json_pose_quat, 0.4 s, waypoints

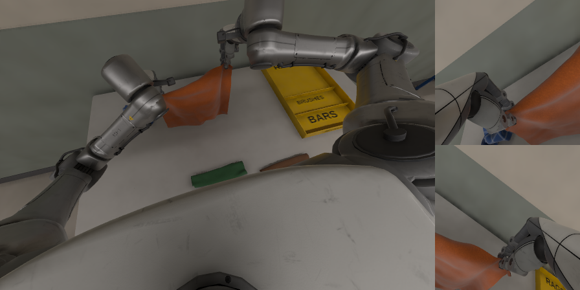R 568 -200 1125, 10 4 -99, 99 1 10, 0, tips 17 43 135, 26 53 135, 6 52 136, -11 47 60. L 566 62 1044, 10 -3 -99, -99 -1 -10, 0, tips 17 -40 135, 27 -52 135, 7 -52 135, -11 -47 60. Base. Camera 114 -20 1462, 41 -14 -90, -31 -95 0
{"right": {"position": [0.568, -0.200, 1.125], "rotation": [0.023, 0.702, 0.710, 0.050], "gripper": 0.000, "thumb": [0.017, 0.043, 0.135], "index": [0.026, 0.053, 0.135], "middle": [0.006, 0.052, 0.136], "ring": [-0.011, 0.047, 0.060]}, "left": {"position": [0.566, 0.062, 1.044], "rotation": [0.024, -0.710, 0.702, -0.049], "gripper": 0.000, "thumb": [0.017, -0.040, 0.135], "index": [0.027, -0.052, 0.135], "middle": [0.007, -0.052, 0.135], "ring": [-0.011, -0.047, 0.060]}, "base": [0.000, 0.000, 0.000]}

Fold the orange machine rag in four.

{"right": {"position": [0.561, -0.200, 1.125], "rotation": [0.022, 0.702, 0.710, 0.047], "gripper": 0.001, "thumb": [0.020, 0.063, 0.128], "index": [0.022, 0.043, 0.131], "middle": [0.005, 0.043, 0.130]}, "left": {"position": [0.560, 0.062, 1.042], "rotation": [0.023, -0.710, 0.702, -0.046], "thumb": [0.019, -0.060, 0.127], "index": [0.023, -0.043, 0.131], "middle": [0.006, -0.043, 0.131]}, "base": [0.000, -0.001, -0.001]}
